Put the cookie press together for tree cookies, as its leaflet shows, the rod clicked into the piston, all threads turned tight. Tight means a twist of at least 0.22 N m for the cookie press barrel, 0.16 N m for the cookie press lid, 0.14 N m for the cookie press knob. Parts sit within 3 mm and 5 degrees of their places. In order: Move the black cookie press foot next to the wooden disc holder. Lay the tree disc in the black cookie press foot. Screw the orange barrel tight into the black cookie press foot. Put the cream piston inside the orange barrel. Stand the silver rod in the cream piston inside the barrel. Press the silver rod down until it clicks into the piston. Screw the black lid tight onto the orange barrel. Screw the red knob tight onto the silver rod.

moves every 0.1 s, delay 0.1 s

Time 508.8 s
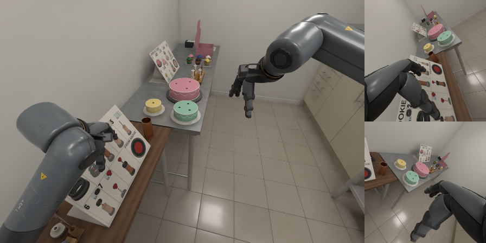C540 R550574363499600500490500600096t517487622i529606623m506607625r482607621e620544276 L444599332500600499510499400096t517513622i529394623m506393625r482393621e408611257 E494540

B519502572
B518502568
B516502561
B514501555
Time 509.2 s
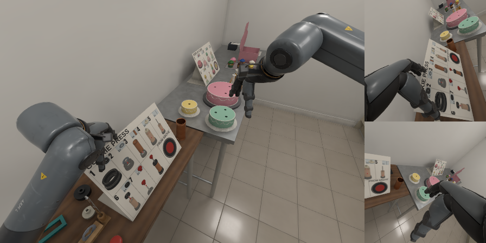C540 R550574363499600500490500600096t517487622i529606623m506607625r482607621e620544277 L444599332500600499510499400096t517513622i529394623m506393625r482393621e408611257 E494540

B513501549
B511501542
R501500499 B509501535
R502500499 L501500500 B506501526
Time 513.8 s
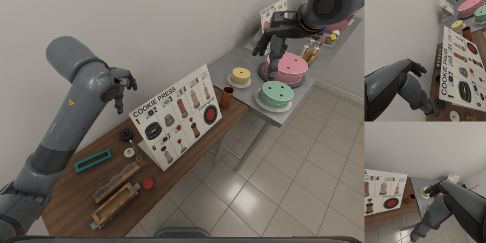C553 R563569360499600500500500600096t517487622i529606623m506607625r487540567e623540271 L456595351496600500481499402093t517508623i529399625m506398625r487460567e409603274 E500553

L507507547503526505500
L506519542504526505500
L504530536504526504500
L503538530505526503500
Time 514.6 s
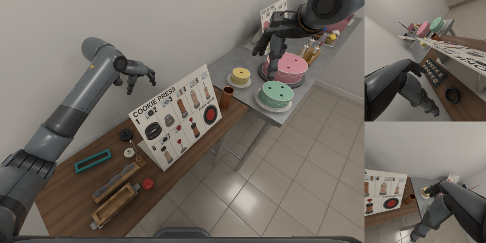C553 R563570360499600500500500600096t517487622i529606623m506607625r487540567e623540271 L459616383488598516417499444092t517508624i529399625m506399625r487460567e411595286 E500553

L502551504504518501500
L501550501503509501500
L500548500
L500541500
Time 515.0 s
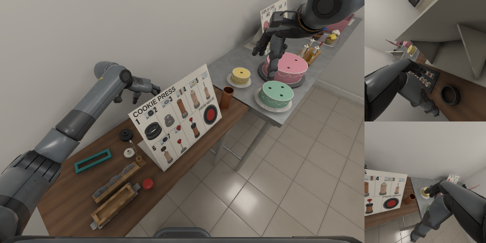C553 R563570360499600500500500600096t517487622i529606623m506607625r487540567e623540271 L460638386491597524406500467092t517508624i529399625m506399625r487460567e414597285 E500553

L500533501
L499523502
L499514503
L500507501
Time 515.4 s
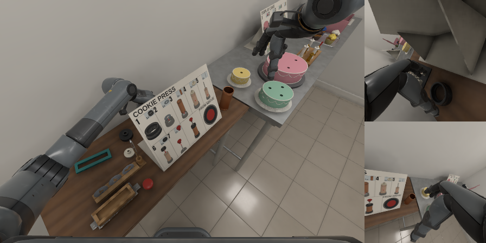C553 R563570360499600500500500600096t517487622i529606623m506607625r487540567e623540271 L460653386491597525406500467092t517508624i529399625m506399625r487460567e417600285 E500553

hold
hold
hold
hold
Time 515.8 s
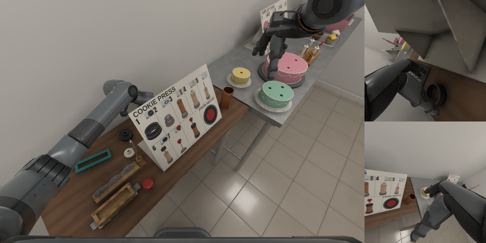C553 R563570360499600500500500600096t517487622i529606623m506607625r487540567e623540271 L460654387491596525406500467092t517508624i529399625m506399625r487460567e418600285 E500553

L499495508503500499500
L499491516507499498500
L499494519509499497500
L498500518509499498500
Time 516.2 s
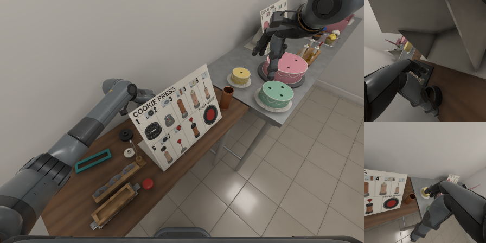C553 R563570360499600500500500600096t517487622i529606623m506607625r487540567e623540271 L460653390492595529406503466092t517508624i529399625m506399625r487460567e418600286 E500553

L498506513506499499500
L499509507503499499500
L500506503
hold
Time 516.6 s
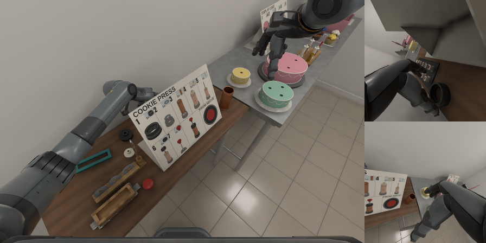C553 R563570360499600500500500600096t517487622i529606623m506607625r487540567e623540271 L459654396494593538407508465092t517508624i529399625m506399625r487460567e420600287 E500553

hold
hold
L499509504t500495500i499505500m500505500
L499518508500499500500
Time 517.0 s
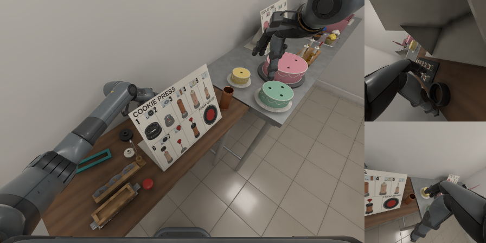C553 R563570360499600500500500600096t517487622i529606623m506607625r487540567e623540271 L459655397494592538407508465092t517507624i529399625m506399625r487460567e421600287 E500553

L500523510t500496500i500505500m500505500
L499524511t500496500i500505500m500505500
L499521509t499496500i500505500m500505500
L499516507t499496500i500505500m500505500
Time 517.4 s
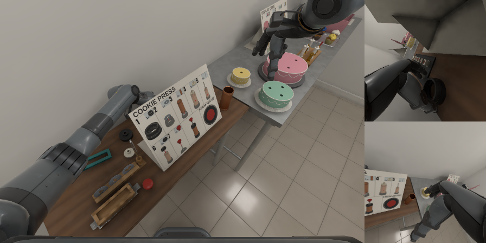C553 R563570360499600500500500600096t517487622i529606623m506607625r487540567e623540271 L458665401494592538407508464078t517501624i528407625m506406625r487460567e427598292 E500553

R500499499 L499511504t500496500i500505500m500505500
L500507502t500496500i500505500m500505500
L500503501t500501500i500505500m500505500
Li500505500m500505500
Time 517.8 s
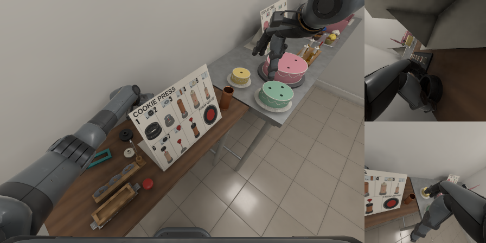C553 R563569360499600500500500600096t517487622i529606623m506607625r487540567e623540271 L458669403494592538407508464069t516498624i527413625m506412625r487460567e432595296 E500553

Li500505500m500505500
Li500505500m500505500
Li500499500m500505500
Lt501500500i500499500m500505500
Lt501493501i500503500m500502500r500500499
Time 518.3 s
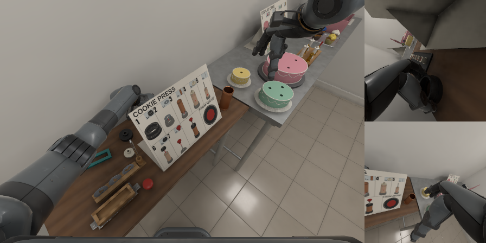C553 R563569360499600500500500600096t517487622i529606623m506607625r487540567e623540271 L458670403494592538407508464067t516501624i527417625m506419625r487460567e432595296 E500553

Lt501477500i499511499m500509498r500500497
Lt502463498i499518498m500516496
Lt503460495i499519497m500518494r500500497
L500499500t504460495i498520497m500519495r500500497
L500488500500499500500r500500497
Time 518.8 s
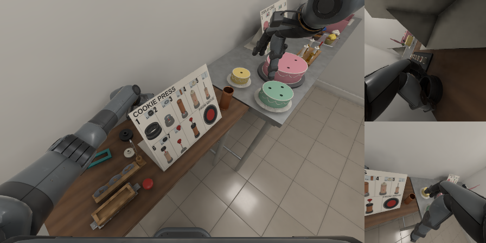C553 R563569360499600500500500600096t517487622i529606623m506607625r487540567e623540271 L458669403493592538407508464061t515497624i527419625m506420625r487460564e432595296 E500553

L499475499500498500500m500519495r500500497
L494463492500497500500r500500497
L489460481500497500500
L480471467500496499500r500499497
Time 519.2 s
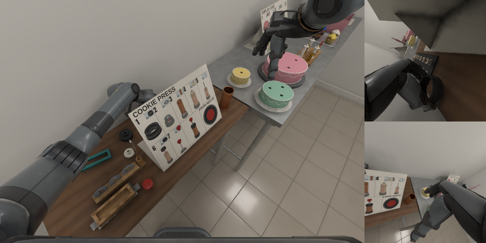C553 R563570360499600500500500600096t517487622i529606623m506607625r487540567e623540271 L457660401492593537408507462059t515496624i527420625m506421624r487460560e425598291 E500553

L473486458500496499500
R499500500 L469497454500496500500
L468501453500496500500r500499499
L469504453500496500500
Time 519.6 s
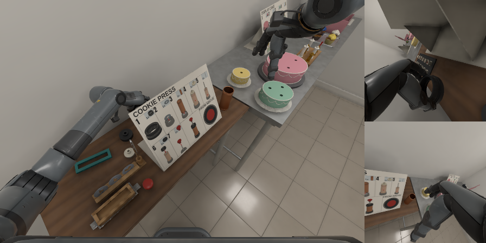C553 R563569360499600500500500600096t517487622i529606623m506607625r487540567e623540271 L447652385490592537410508456059t515496624i527420625m506421624r487459557e410604273 E500553

R501500499 L470506453500496500500e480505450
L470506452500496500500e483502449
L470505453500496500500
L470505453499496500500
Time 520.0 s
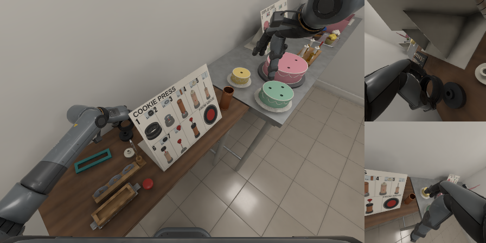C553 R563569360499600500500500600096t517487622i529606623m506607625r487540567e623540271 L434653364488592537413508451059t515496624i527420625m506421624r487458557e400606251 E500553

L471505453499496500500
L472503451500496500500
L473502450500496500500e494484449
L475501451499496500500e497482451
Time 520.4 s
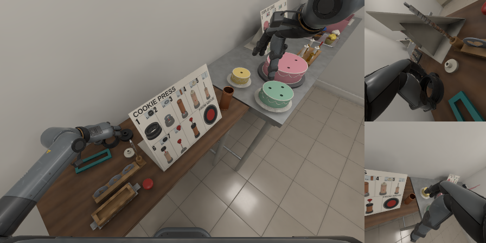C553 R563570360499600500500500600096t517487622i529606623m506607625r487540567e623540271 L421655343486592536416508446059t515496624i527420625m506421624r487458557e394600228 E500553

L475500450499496500500t505461495r500499500e499478452
L477499450500497500500e502474452
L478498450500496500500e505472453
L478499449500496500500e508470456
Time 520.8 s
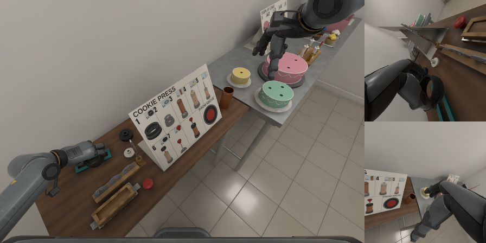C553 R563569360499600500500500600096t517487622i529606623m506607625r487540567e623540271 L410655321484592535420508441059t516496624i527420625m506421624r486457557e393591206 E500553

L480501450499496500500e511470460
L484506459499497500500e511477470
L489513470500497500500
L494521484
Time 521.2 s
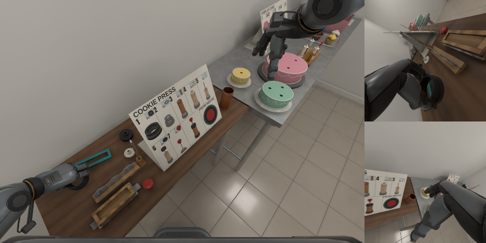C553 R563570360499600500500500600096t517487622i529606623m506607625r487540567e623540271 L402655300482592534423508437059t516496624i527420625m506421624r486457557e398579189 E500553

L498526495499499500500
L499523500
L500517501
L501511500
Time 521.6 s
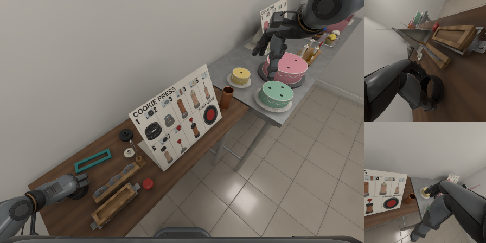C553 R563570360499600500500500600096t517487622i529606623m506607625r487540567e623540271 L400665296481592533424508435059t516496624i527420625m506421624r486457557e400581188 E500553

L500508499
L500506500
L500507499
R499500501 L499507499500499500500
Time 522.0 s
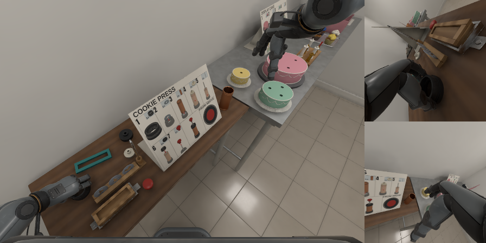C553 R563570360499600500500500600096t517487622i529606623m506607625r487540567e623540271 L400668296481592533424508435059t515496624i527420625m506421625r486457557e399583190 E500553

L499507499
L499507499
hold
Lt508462495
hold
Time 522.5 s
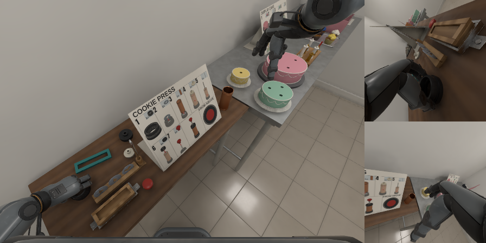C553 R563570360499600500500500600096t517487622i529606623m506607625r487540567e622540271 L400669296480592533425507434059t513496624i527419625m506421625r486457557e400583190 E500553

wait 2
L500507500t510462495
R497499501 B500500502
R496500502 L500507500500501498500 B500500504
R495500503500499500500 L500507500 B500500505
R495500503 L500507500 B500500506
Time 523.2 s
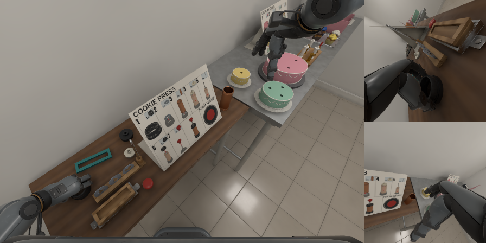C552 R563570360499600500500500600096t517487622i529606623m506607625r487540567e622540272 L400669297480592533424507435059t513496624i527419625m506421625r486457557e399584191 E500553

R495499502 L501507500500500499500 B500500508
R495499501 L501507501 B500500509
R494499501500499500500 L501507501500501499500 B500500510
L502507501t510463495i498521497 B500500510
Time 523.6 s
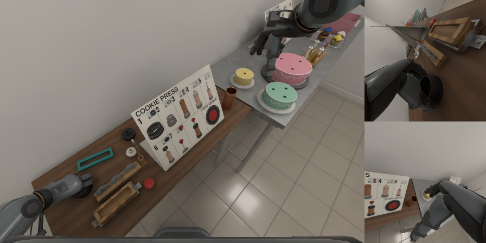C553 R561570361499600500499500600096t517487622i529606623m506607625r487540567e621540273 L401669298480592534424507436059t514495624i527419625m506420625r486457557e399584191 E500553

R496500500 L502507502499501498500 B500500511
R496500500 L503507502499502498500 B500500512
R496499500 L504507502499502499500 B500500513
R496499500 L504507502499502499500 B500500514
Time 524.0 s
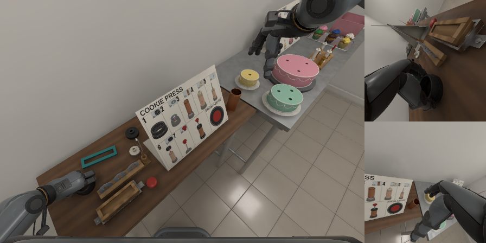C553 R560570361499600500498500600096t517487622i529606623m506607625r487540567e621541273 L403669301482592534422507438059t515494624i527418625m506420625r486457557e398586193 E500553

R496499500500499499500 L504507504500502499500 B499500514
R496499501 L505507506500502499500 B499500514
L507507506500503498500 B500500516
R496500501 L507507506500503498500 B500500517
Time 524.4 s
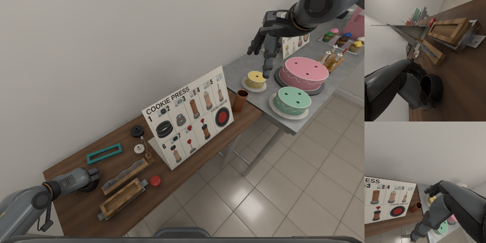C553 R560570361500600500497500600096t517487622i529606623m506607625r487540567e621541275 L406669304482592535420507440059t516495624i527418625m506420625r486457557e397588196 E500553

R495500502 L507508507499503499500 B500500517
L508507507499503499500 B500500518
R496499500 L508507507500503499500 B500500519
R496500500500499500500 L508507507500503499500 B500500519
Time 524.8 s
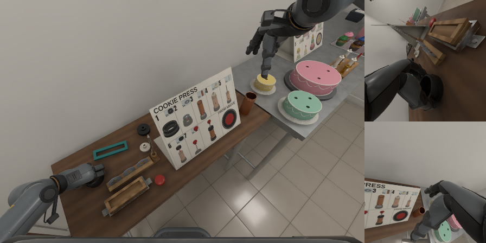C553 R559570361499600500497500600096t517487622i529606623m506607625r487540567e620541275 L410669309484592535417507445059t516494624i527418625m506420625r486457557e396590200 E500553

L509507507499504499500 B500500520
R497499501 L509507508499504499500 B499500521
R496499501 L509507508499504499500 B499500522
R496499500 L510507507500504499500 B500500522
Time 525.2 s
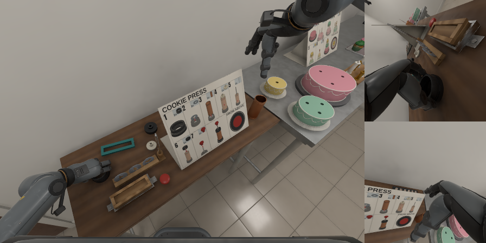C553 R558570362499600500496500600096t517487622i529606623m506607625r487540567e620542276 L415669314486592536414507449059t516494624i527418625m506420625r486457557e395593204 E500553

R496499500 L511507508500504499500 B500500523
L512507510499504498500 B500500522
L513507509499504499500 B500500523
R497500501 L513507509499504499500 B500500523
